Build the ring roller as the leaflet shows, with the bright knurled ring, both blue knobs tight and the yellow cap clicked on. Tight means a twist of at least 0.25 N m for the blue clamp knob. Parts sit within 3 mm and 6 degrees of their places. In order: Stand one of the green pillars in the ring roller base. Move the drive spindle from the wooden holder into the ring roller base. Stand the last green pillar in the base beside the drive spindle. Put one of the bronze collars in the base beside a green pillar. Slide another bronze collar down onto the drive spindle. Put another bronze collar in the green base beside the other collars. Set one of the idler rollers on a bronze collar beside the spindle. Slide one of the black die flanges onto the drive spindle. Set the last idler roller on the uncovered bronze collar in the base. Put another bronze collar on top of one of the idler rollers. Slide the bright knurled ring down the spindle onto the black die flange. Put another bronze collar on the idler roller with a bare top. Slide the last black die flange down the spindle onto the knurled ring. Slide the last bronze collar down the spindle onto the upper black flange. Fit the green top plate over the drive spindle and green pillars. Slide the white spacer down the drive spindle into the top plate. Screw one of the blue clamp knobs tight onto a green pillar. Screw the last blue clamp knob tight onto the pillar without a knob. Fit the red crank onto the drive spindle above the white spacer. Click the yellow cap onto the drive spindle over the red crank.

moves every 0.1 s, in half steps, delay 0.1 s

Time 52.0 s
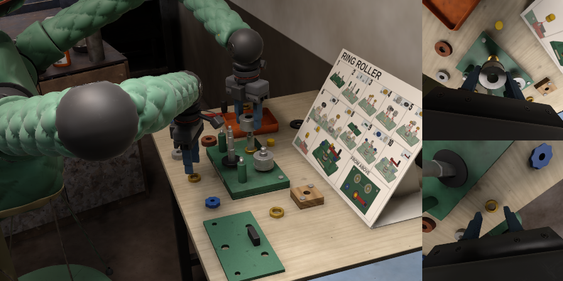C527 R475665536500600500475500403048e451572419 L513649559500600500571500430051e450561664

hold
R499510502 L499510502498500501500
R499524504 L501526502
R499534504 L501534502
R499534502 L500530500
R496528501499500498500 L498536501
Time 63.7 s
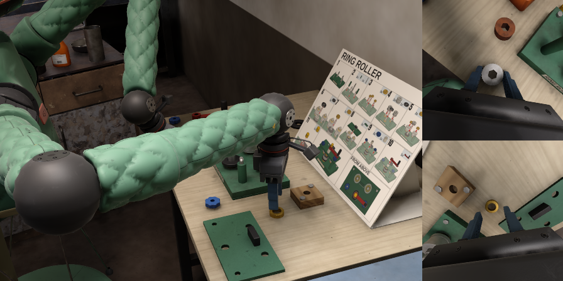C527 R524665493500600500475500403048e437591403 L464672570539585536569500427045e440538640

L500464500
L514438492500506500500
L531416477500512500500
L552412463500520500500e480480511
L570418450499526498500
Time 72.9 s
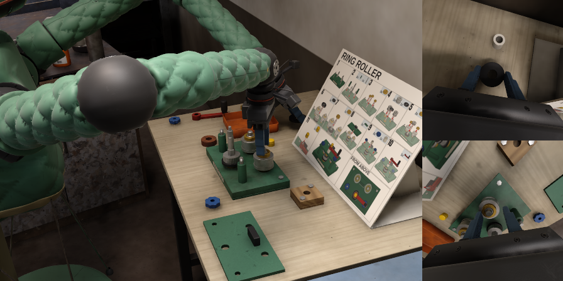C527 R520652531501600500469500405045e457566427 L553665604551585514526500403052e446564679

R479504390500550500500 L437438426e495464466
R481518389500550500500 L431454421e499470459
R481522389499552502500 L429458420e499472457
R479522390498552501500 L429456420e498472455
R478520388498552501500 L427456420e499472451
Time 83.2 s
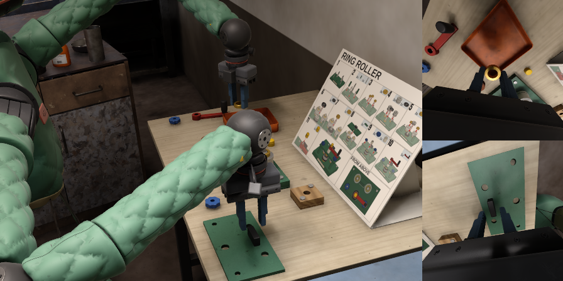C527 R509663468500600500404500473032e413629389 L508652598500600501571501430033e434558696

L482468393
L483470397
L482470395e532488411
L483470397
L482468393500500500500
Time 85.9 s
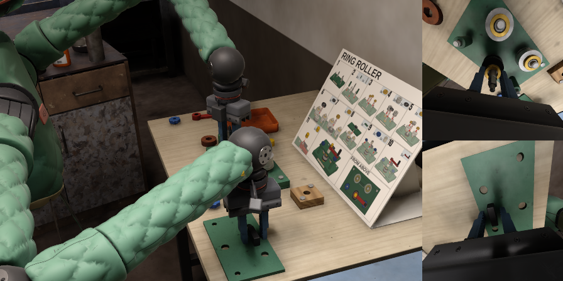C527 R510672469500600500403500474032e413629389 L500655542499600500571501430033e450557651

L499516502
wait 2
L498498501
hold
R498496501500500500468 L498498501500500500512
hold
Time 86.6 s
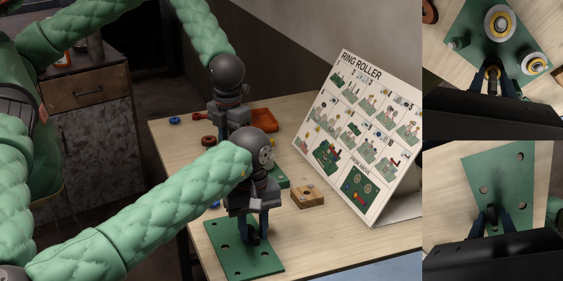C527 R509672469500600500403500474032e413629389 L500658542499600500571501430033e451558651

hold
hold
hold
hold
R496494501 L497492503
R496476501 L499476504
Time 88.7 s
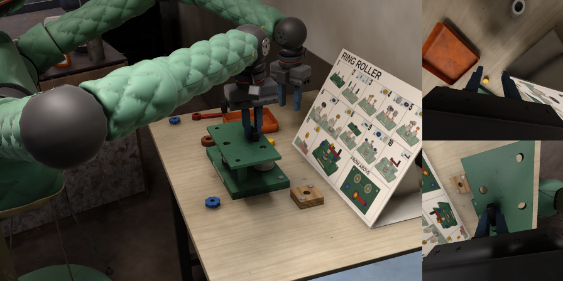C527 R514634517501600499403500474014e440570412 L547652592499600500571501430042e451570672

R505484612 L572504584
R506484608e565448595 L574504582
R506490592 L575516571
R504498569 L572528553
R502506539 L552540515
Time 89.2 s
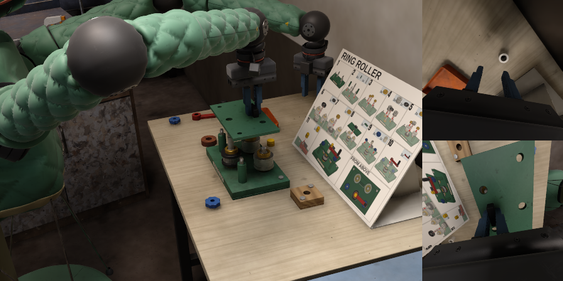C527 R516632543501600499404500474014e454554433 L567655612499600500571501430042e455580672

R500508516 L527540486
R497506503 L510530475
R496500501 L502516483
R497496503 L498506492499500498500
L497502497
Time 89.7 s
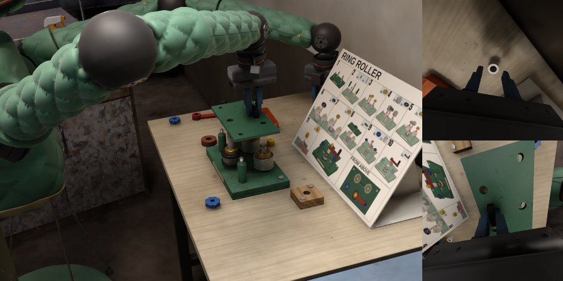C527 R516635547501600499404501473014e457552438 L573663610499600500571501430042e459588665

hold
hold
hold
hold
hold
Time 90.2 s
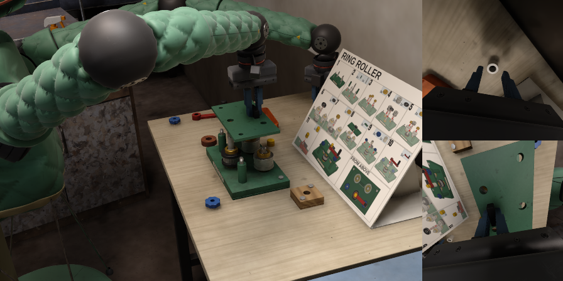C527 R517635547501600499404501473014e457552438 L573664610499600500571501430042e459589664

hold
R494508502499500502500 L498510501
R492522502499500504500 L498524499499500498500
R494528502 L496536499
R496526501 L496536501e511532480
R496524499 L496528501
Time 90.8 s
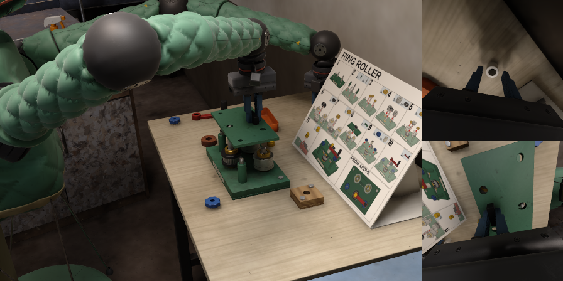C527 R516640547499600499404499473014e459553439 L573669609500600500571500430042e460591665

R496524499 L496516501
R496524501 L496506501
R496528501
R496524501
R496520501
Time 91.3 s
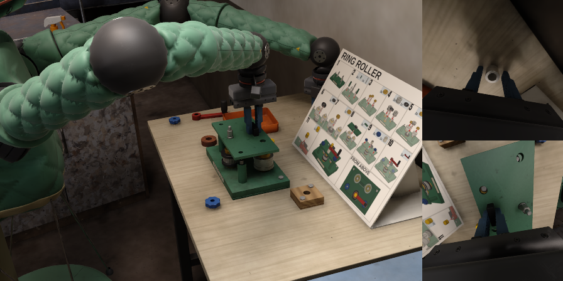C527 R516649547499600499404499473014e461556439 L573673609500600500571500430042e460592664

R497514503e519518509
R497512503
R497506503
hold
hold
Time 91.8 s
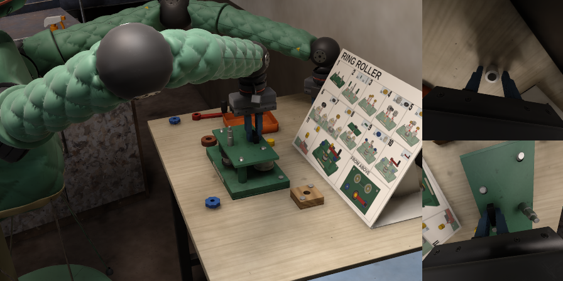C527 R516653547499600499404499473014e462558440 L573673609500600500571500430042e460592664

hold
hold
R498494501
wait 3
R496496501500500500511 L498496501500500500460
L496496501500500500460
L496496501500500500460
L497496503499500498466
hold
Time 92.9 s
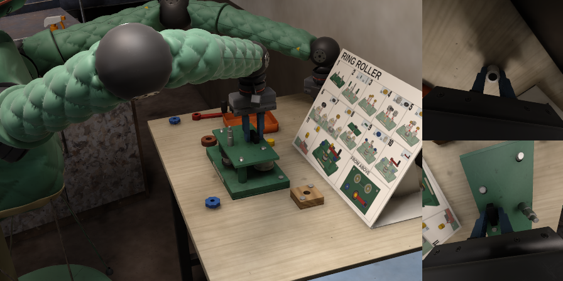C527 R516653547499600499404499473025e462558439 L573673609500600500571500430026e460592664

L498496501
R498490501 L498490499
R498470501500498500500 L494470500
R494446493500490500500 L483448498
R485428475500474500500 L457432493
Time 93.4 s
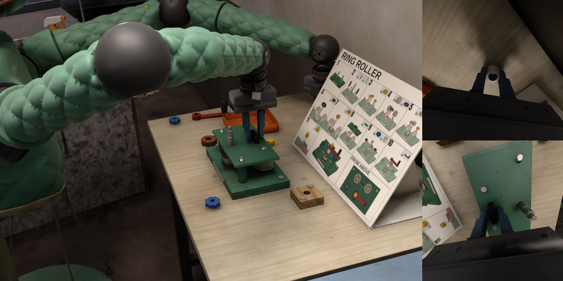C527 R516650547499600499404499472025e462557439 L573670609501600500571499430026e460591665

R478432456500456500500 L431434483
R475460436500438500500 L409446477
R472490427500428500526 L397464471
R472510425500426500500e469570432 L397472470
R472514427500426500500e468572434 L399472463e477460521
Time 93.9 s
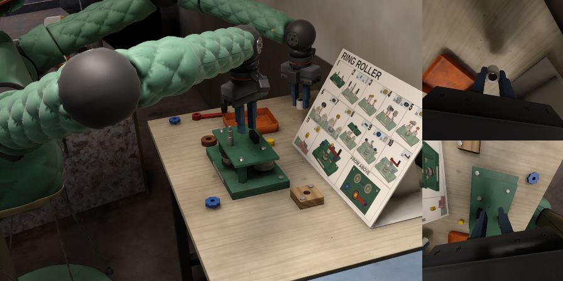C527 R510640532500600500428500431025e452563425 L553657604502600500571499430026e452576676

R470516427500426500500e465572437 L401468454
R470514425500426500500e459570439 L406466442
R470516425498426501500e457574441 L412466434
R472514425498426501500 L422468426
R472514425498424501500 L430470417
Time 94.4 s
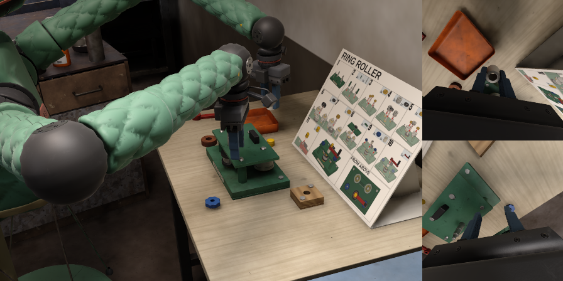C527 R503645513500600500485500401051e440582407 L530650590501600500571499430026e445563680

R471514429500428500500 L438472413
R473512437500436500500 L440470408
R477510446500446500500 L442468408
R484504465498464501500 L443470410
R489502480498478501500 L442470408
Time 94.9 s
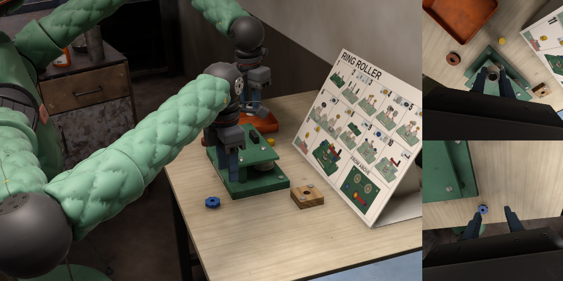C527 R498649497500600500540500408051e426603395 L515643567501600500571499430026e445555670

L444470407
R498498499500498500500 L449472418
L458478435
L469484452
L480486470
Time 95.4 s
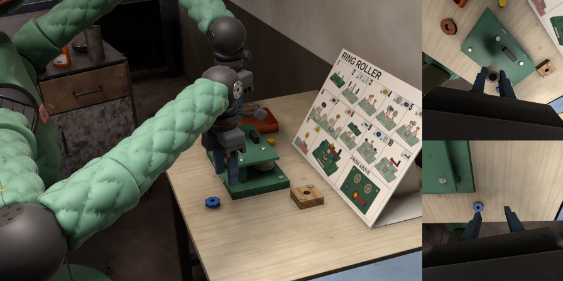C527 R497649495500600500546500411051e424606393 L502637546501600500571500430026e445549656

L488490485
L494494493
hold
hold
hold
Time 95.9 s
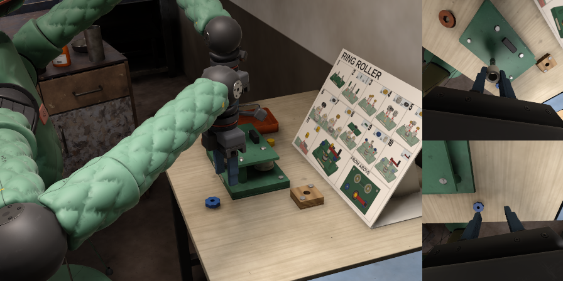C527 R497649495500600500546500411051e424606393 L500636542500600500571499430026e445548653

L496496501
hold
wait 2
L498512501501500502500
L496528501
L496534501501500502500
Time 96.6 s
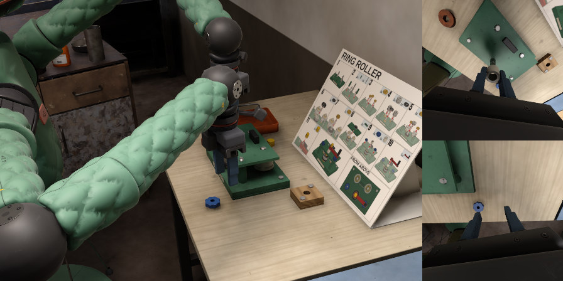C527 R497649495500600500546500411051e424606393 L500638542500600500571500430026e445548653

L498526501
L498524501
L496528501
L496534501
L498534501
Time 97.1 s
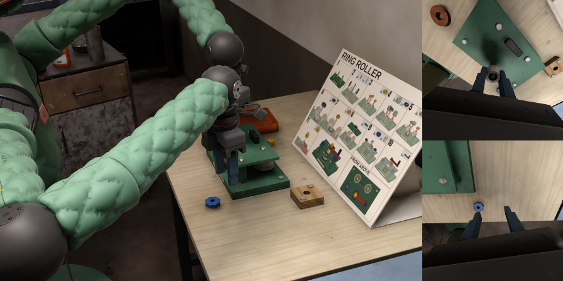C527 R497649495500600500546500411051e424606393 L500646542499600500571501430026e448552652

L499530502
L496522501
L496510501
hold
hold
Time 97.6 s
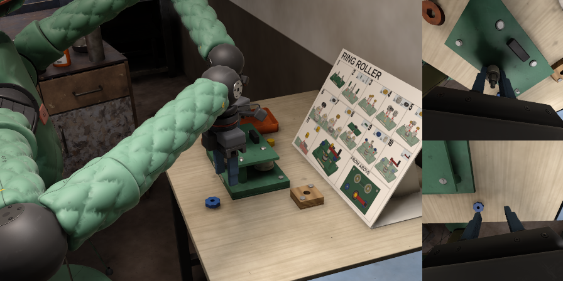C527 R497649495500600500546500411051e424606393 L500652542499600500571501430026e449555651

L498498501500500500513
hold
hold
hold
R495498503500502500500 L497492503
R489510511500512500500 L497474503e498494492
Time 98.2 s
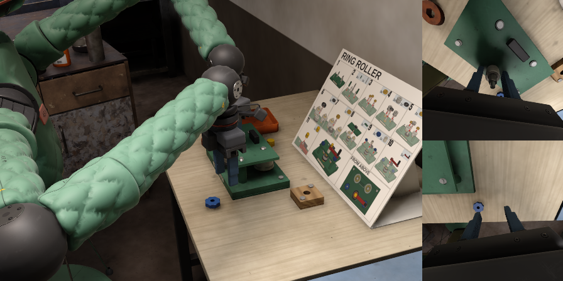C527 R497649495500600500546500411051e424606393 L500653542499600500571501430039e450556651

R478524520500524500500 L495450505
R467542532500536500500 L488422518500498500500
R459552540500546500500 L479410539500496500500
R460550537500544500500 L464432567500492500500
R471536531499534498500 L451468590500492500511
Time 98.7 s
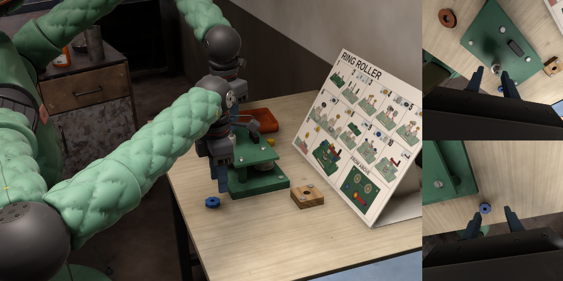C527 R491658501499600500523500403051e426605394 L498639546499600500572501431039e444548655

R480522520500522500500e512502505 L444506600500490500500
R489510511500512500500e510502506 L446526599500490500500
R493506504 L444538600501490502500
R497502503500502500500 L445538597501492502500
R496498501500502500500 L444540600500492500500
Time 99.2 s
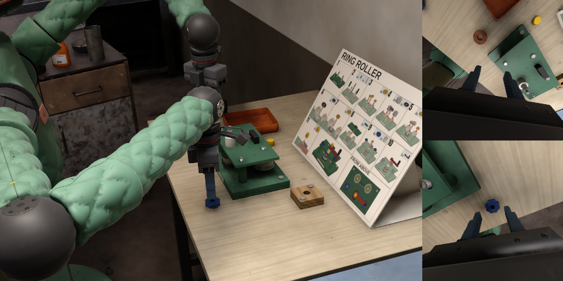C527 R487664505500600499505499400051e427605395 L486640569500600500578500437050e434543678

L445538597500492500500
L444538600502490499500
L445538597502490501500e459508571
L445538597501490502500e456512570
L445540597500492500500
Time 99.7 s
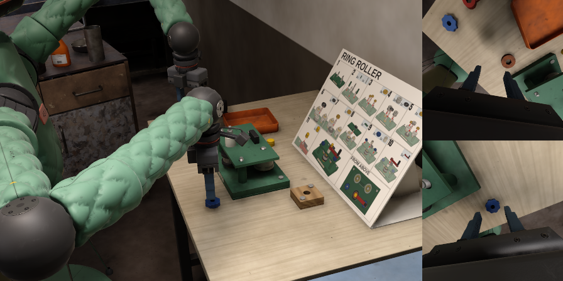C527 R487664505500600500504500400051e427605395 L472651595500600500582500443050e422544699

L446540599500492500500
L447536595500492500500
L454532585500492500500
L462526566502494499500e466514544
L476516542502496501500e483508521
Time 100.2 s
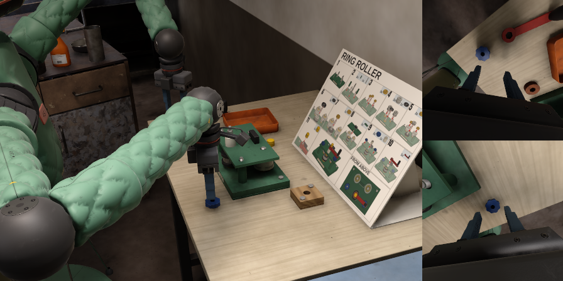C527 R487664505500600500504500400051e427605395 L459661619500600499586500450050e407549719

L485506523
L491502513
L494500510500498500500
hold
hold
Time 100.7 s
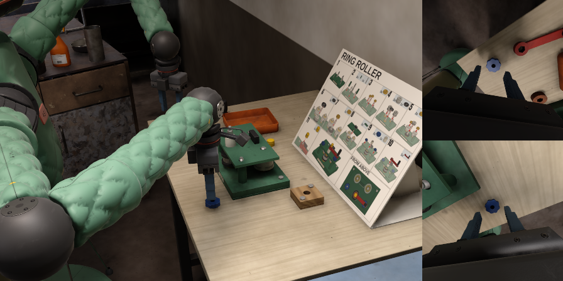C527 R487664505500600500504500400051e427605395 L456664625499600500588501452050e403550723

hold
hold
hold
hold
R500510500500502500500
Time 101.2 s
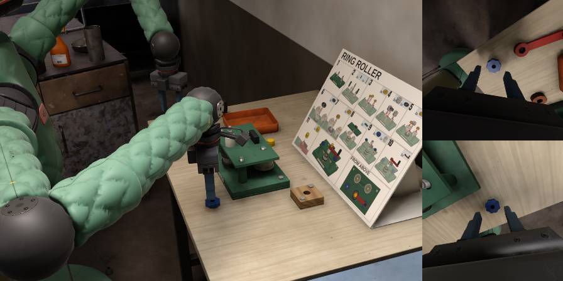C527 R487664505500600500504500400051e427605395 L456664625499600500588501452050e403550723

R500522500
R500534500502502499500
R498534501501502498500
R498528501
R498516501
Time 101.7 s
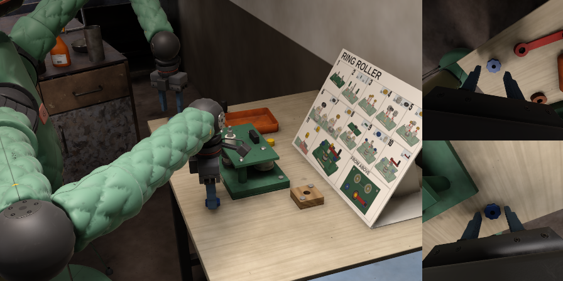C527 R487672505500600500502500400051e427607394 L456664625499600500588501452050e403550723

R498506501
hold
hold
R498496501500500500460
R498496501500500500460
R498498501500500500460
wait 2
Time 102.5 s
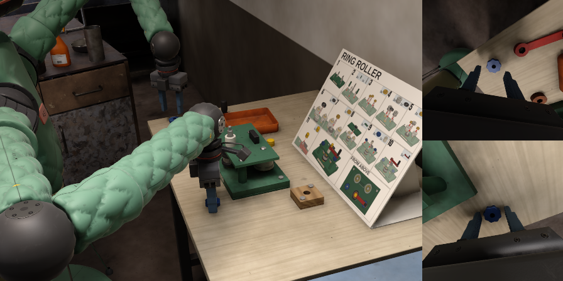C527 R487673505500600500502500400051e427607394 L456664625499600500588501452050e403550723

R496496501498500501460
R496496501498500501490
R499496502500500500490
R499492502500500500490
R499474502
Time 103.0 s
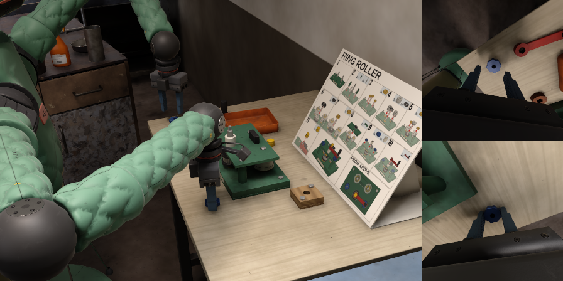C527 R487673505500600500502500400035e427606395 L456664625499600500588501452050e403550723

R501450504500496500500
R514424515500488500500
R530410527500478500500e539438529
R544410540499468498500e550420540
R547424545500462500500
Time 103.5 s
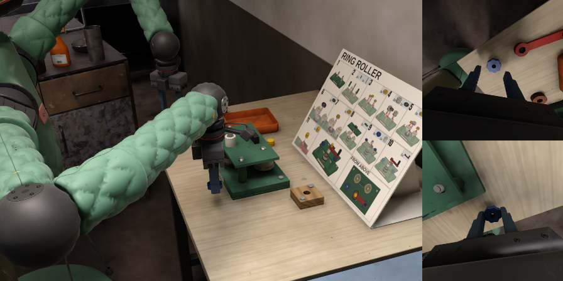C527 R491660508500600500511500401035e431599397 L455664625499600500588501452050e403550724

R550428549502458499500
R549432545502460499500
R541442539501468498500
R533450532499474498500
R520468522500482500500
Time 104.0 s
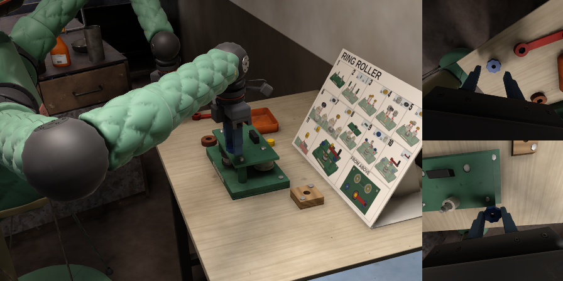C527 R503643519500600501542500409035e441580408 L456664625499600500588501452050e403550723

R511480511500490500500
R503490505
R501492504499498498500
hold
hold
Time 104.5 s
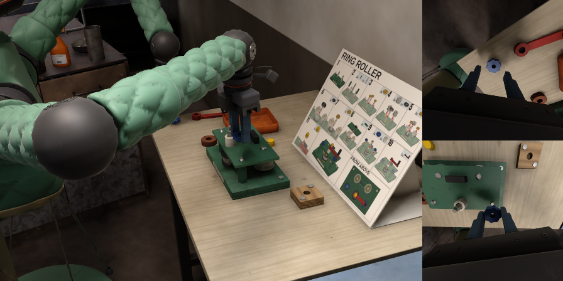C527 R507639522500600500550500414035e444576412 L456664625499600500588501452050e403550723

hold
hold
hold
R496518501e511510503 L500510500
R494538502501500502500e515518502 L501524502499502498500
R494552502 L502534501
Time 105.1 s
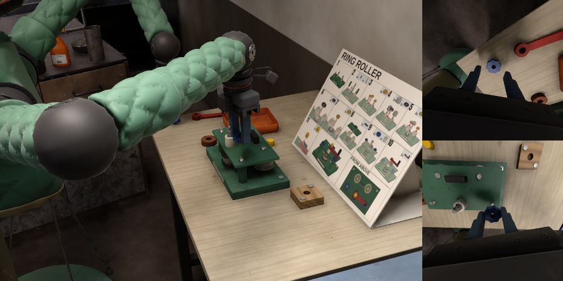C527 R506641522501600500551500414035e444577412 L456666625499600500588501452050e403550723

R496548501 L501536502499500498500
R496534499 L499528502
R496516501 L496518501
R496508501
R496508501 L498500501
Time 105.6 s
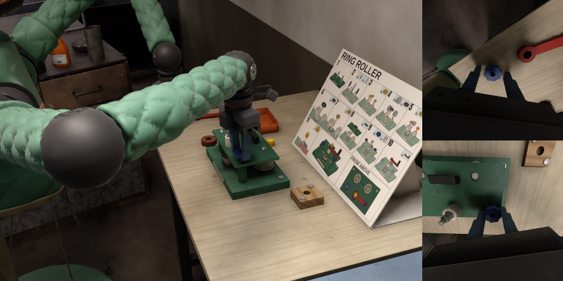C527 R506651522500600501551501414035e446580412 L456673625500600500587500451050e407553723

R498506501
hold
hold
R496502501500544500500
R496502501500588500500e506494507
R496502501500612500500
